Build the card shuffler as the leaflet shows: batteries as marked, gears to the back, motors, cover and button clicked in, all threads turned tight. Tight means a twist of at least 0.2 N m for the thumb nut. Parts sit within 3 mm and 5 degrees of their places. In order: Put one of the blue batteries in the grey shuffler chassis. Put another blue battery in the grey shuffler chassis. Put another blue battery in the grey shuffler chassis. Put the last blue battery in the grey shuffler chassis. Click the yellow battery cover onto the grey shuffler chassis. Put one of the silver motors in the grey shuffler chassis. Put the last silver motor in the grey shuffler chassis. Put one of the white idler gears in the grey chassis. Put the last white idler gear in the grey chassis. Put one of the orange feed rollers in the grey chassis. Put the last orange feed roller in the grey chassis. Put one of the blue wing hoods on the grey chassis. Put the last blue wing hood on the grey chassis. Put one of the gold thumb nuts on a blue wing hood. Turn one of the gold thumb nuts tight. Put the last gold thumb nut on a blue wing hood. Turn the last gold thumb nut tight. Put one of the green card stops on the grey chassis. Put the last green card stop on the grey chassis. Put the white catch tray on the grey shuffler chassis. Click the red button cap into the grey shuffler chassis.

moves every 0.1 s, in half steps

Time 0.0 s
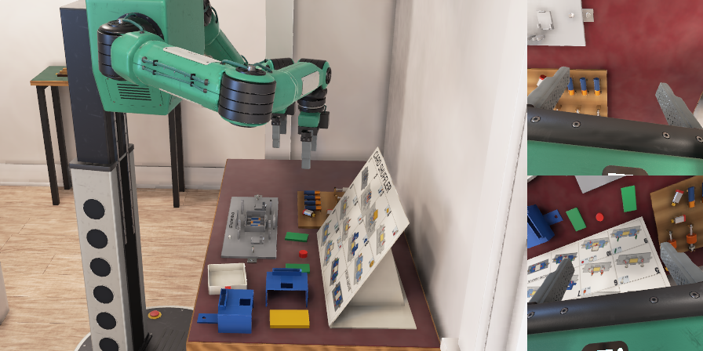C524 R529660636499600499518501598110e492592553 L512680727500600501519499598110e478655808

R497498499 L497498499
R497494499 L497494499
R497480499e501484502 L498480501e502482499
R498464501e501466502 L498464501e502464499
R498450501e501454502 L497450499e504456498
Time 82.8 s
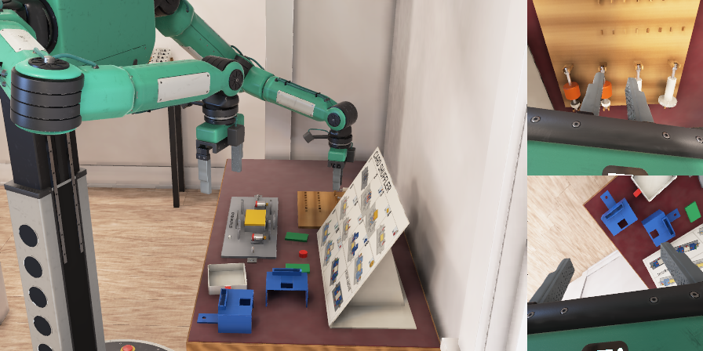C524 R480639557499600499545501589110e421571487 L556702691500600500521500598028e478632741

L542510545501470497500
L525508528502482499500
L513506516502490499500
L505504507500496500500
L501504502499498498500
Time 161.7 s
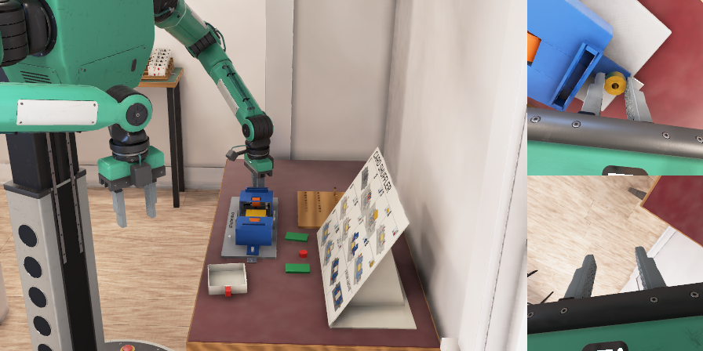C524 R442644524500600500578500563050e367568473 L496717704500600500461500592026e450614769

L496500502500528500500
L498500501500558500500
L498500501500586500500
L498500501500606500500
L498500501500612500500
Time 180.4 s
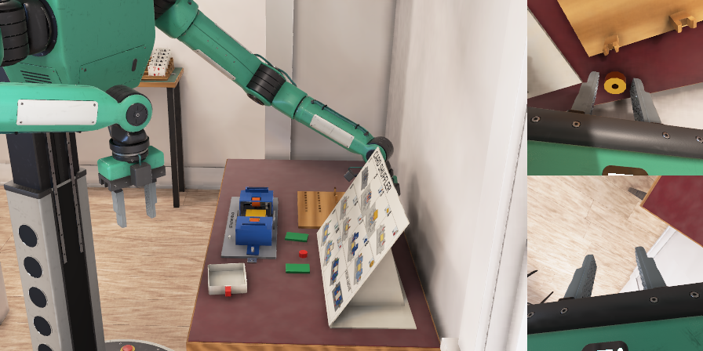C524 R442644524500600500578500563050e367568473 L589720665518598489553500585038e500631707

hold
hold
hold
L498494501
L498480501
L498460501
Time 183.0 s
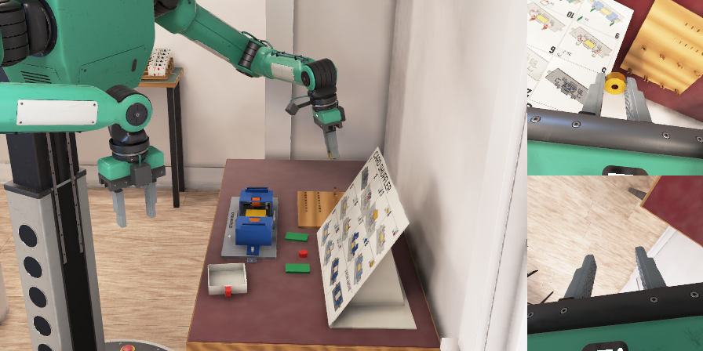C524 R442644524500600500578500563050e367568473 L543665654521598493477512597025e489622741

L397562453503452501500
L398564451503452503500
L401566449503454503500
L406566449505456502500e461570436
L407568447508458503500e460566428
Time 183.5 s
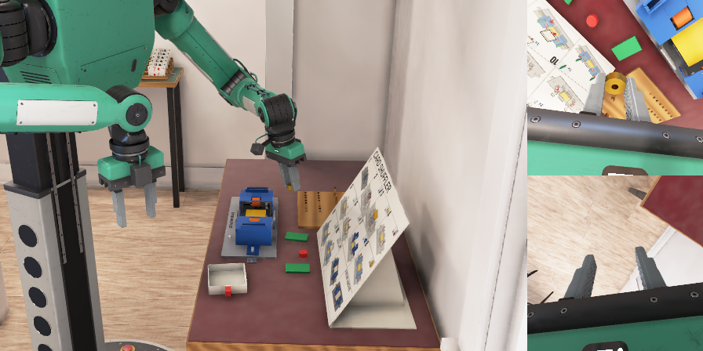C524 R442644524500600500578500563050e367568473 L517683641520598505438509578024e478641727

L409570446509460505500e454564424
L413572446507464506500e451560423
L424570450507470506500e453550431
L445558463506478504500e463534446
L464544477503486503500
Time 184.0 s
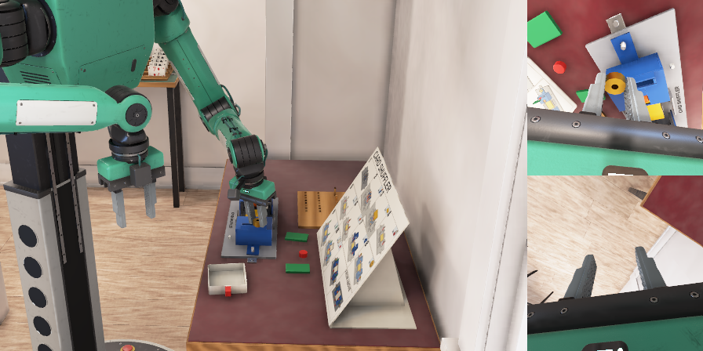C524 R442644523500600500578500563050e367568473 L497701628513598517417501556024e466655709

L481530491501492502500
L492522497
L498512501
L499506503
L499502503
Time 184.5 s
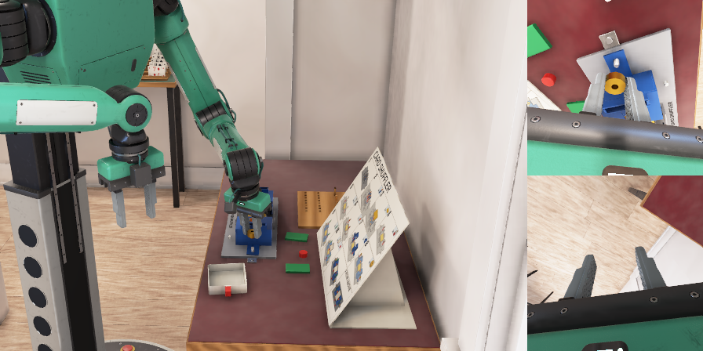C524 R442644524500600500578500563050e367568473 L494707626511598518415500553024e463657707

hold
hold
L499514503
L500530504500498500500
L500536504
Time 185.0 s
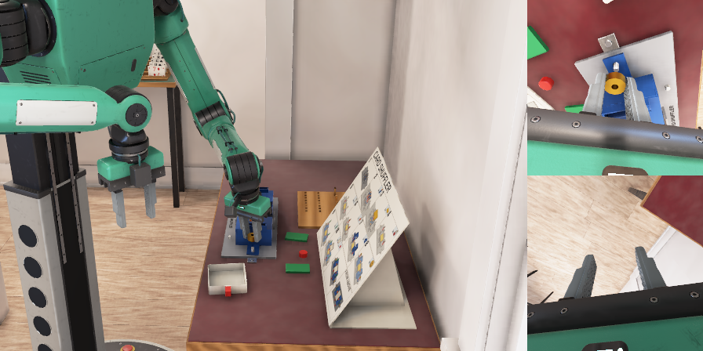C524 R442644524500600500578500563050e367568473 L494710627511598518415500553024e462657706

L500534504
L500526504
L499516503
L499508503
L498504501498504501500
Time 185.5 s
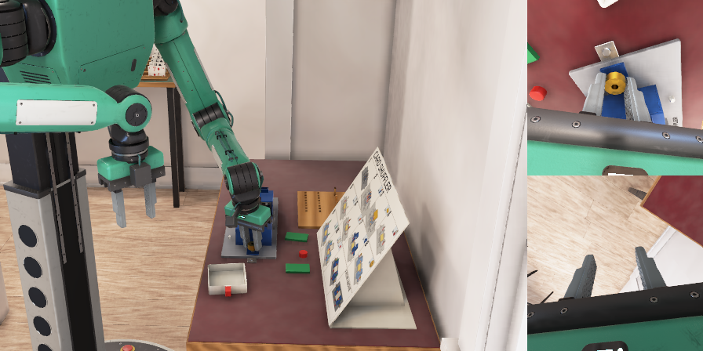C524 R442644524500600500578500563050e367568473 L494716627511598518415500552024e461658706

L498506501498528501500e521490513
L500506500500558500500
L500504500498588501500
L500504500498608501500e557460545
L500504500500616500500
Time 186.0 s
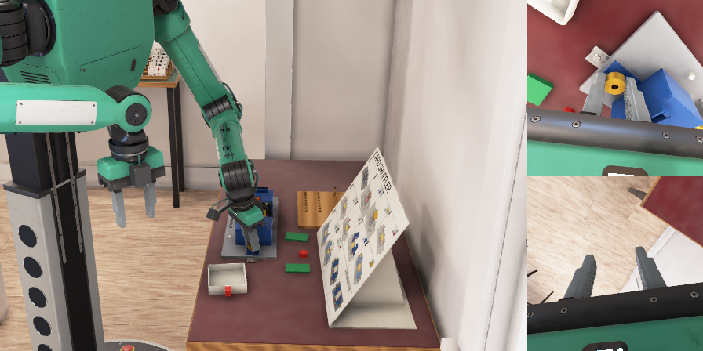C524 R442644524500600500578500563050e367568473 L494716627519598509459500591024e471652713

L500504500500616500500
L499504498498618501500e560446537
L499504498500618500500
L499504498500618500500
L498504501500618500500e558444518
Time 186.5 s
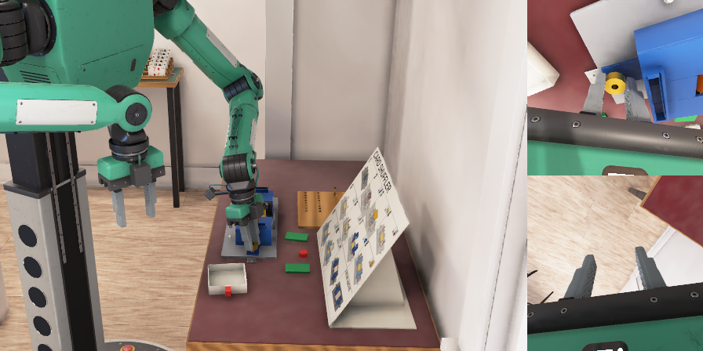C524 R442644524500600500578500563050e367568473 L494716627517598488560500580024e486638723

L498504501500618500500
L498504501500618500500
L500504500499618498500
L500504500499616498500
L501504502499616498500
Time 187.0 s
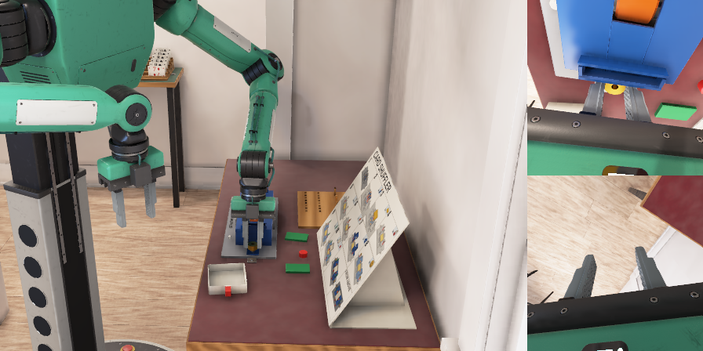C524 R442644524500600500578500563050e367568473 L494717627496598480599501485024e500624722

L501504502499616498500e551458456
L503504501499616498500
L503504501498618496500
L503504501498618496500
L503504501498618496500
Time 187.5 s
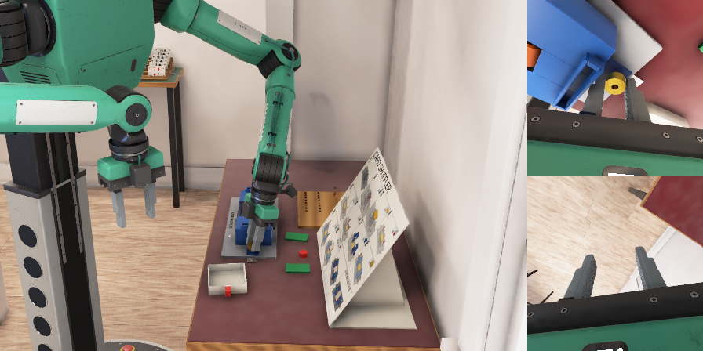C524 R442644524500600500578500563050e367568473 L493717627479598493534501406024e511615710

L504504500498618496500
L504504500498616496500
L504504500497618497500e521482434
L504504498497616499500
L504504498497618499500
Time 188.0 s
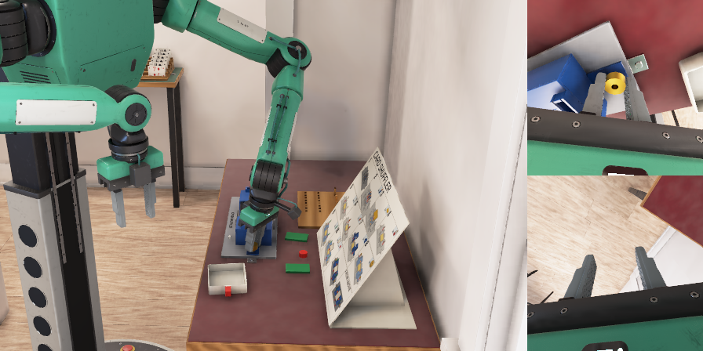C524 R442644524500600500578500563050e367568473 L494717628484598515433500425024e517610693

L505504498497616497500
L505502496497610499500
L505502496497594499500
L505502496497558499500e506486473
hold
